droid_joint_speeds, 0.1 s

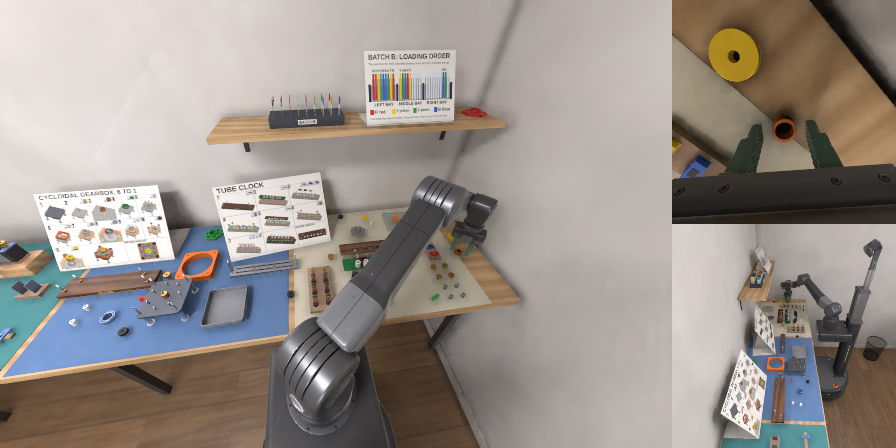R joints 52 75 33 0 72 -11, 460 -617 24, 0 0 -100, -66 -76 0, 46. Torso joints 495. Base. Head -9 41. Camera -85 -16 723, 74 -11 -66, -15 -99 0

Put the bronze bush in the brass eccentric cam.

[0.00, 0.03, 0.00, 0.00, -0.02, 0.00, 0.58, 0.000, 0.000, 0.000, 0.00, 0.00, 0.00]
